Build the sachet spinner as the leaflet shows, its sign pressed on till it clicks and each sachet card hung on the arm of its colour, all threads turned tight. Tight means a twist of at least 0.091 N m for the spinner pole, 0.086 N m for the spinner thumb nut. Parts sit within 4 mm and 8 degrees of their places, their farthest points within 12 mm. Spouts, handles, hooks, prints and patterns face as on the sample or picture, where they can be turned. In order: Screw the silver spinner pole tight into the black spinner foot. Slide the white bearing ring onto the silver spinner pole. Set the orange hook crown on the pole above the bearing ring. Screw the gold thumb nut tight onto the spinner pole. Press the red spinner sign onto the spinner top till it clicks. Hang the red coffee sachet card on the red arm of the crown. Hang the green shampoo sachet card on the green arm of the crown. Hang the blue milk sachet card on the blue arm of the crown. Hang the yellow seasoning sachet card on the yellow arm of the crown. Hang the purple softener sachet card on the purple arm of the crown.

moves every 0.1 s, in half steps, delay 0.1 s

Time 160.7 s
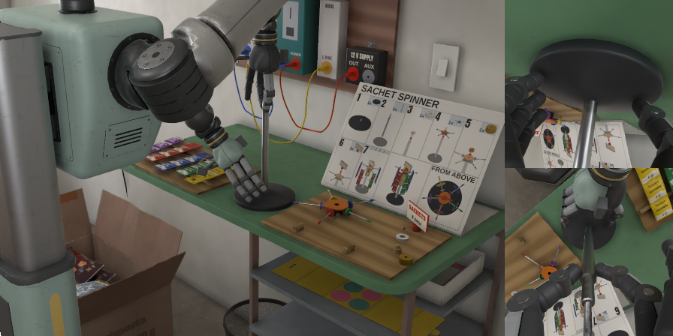C522 R508609623500600500498500600012t500483644i523583643m500514646r477589640e519519551 L503662624562578492499510599095t500558645i523445646m500445647r477445647e399576665

R503500498501608502500i500496502r500496502 Lt500498501
R503500498501590502500t500505498r500499500e511518503
R505500497500564500500t500504499i500501500m500495498r500503498
R502500496500536500500t500503499i500504498m500496499r500508495
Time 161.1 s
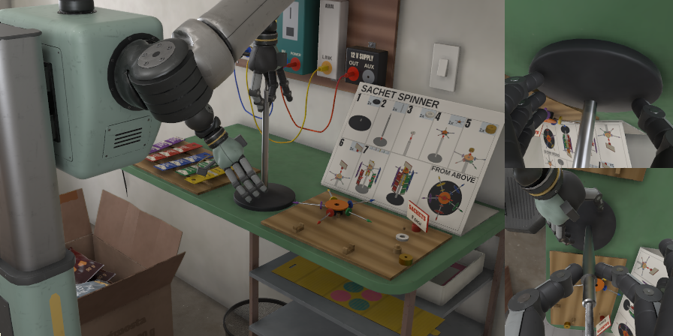C522 R508609623500600500565500576012t500484644i523579645m500514646r477584643e521521551 L503662624562578492499510599095t500557645i523445646m500445647r477445647e399576665

Rt500502499i500507496m500497499r500509494
Ri500508495m500498499r500508494
Rt500501500i500509495r500507495
Rt500501500i500505497m500499500r500504497
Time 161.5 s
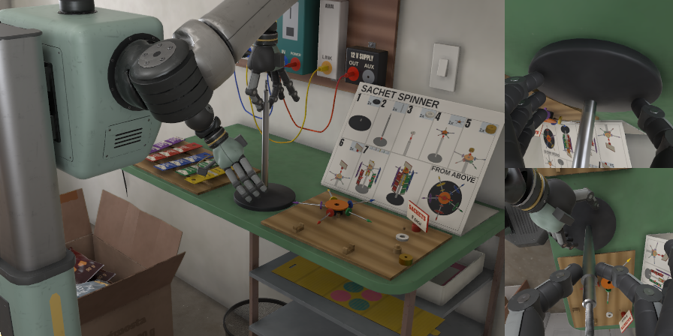C522 R508609623500600500573500569013t500484644i523586640m500514646r477591639e521522551 L503662624562578492499510599094t500557645i523445646m500445647r477445647e399576665

R502500496500494500500i500498501m500499500r500501500
R502500496500488500500t500500499i500494503m500499500r500497502
R502498496500472500500t500499500m500500499
R502498496500456500500m500501500
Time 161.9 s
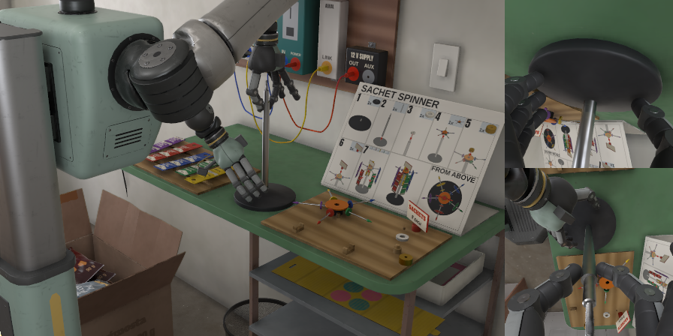C522 R508609623500600500568500574014t500483644i523586641m500515647r477591639e521521551 L503662624562578492500510599094t500557645i523445646m500445647r477445647e399576665

R501500497500452500500t500499500
R501500497500454500500t500497500m500503500 Lt500499501
R501498497500464500500t500495500m500504500e491488501
R502498499500476500500t500496500i500501500r500503498
